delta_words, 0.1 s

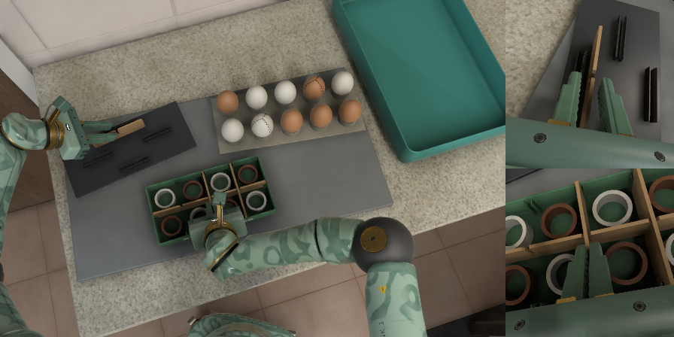R -95 987 251, -20 74 64, 96 1 29, 2. L -347 983 434, 68 66 33, 44 0 -90, 20. Base. Camera 1044, 0 94 33, 100 0 0

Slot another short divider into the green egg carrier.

R right 0 close 2 L right 0 B500500500
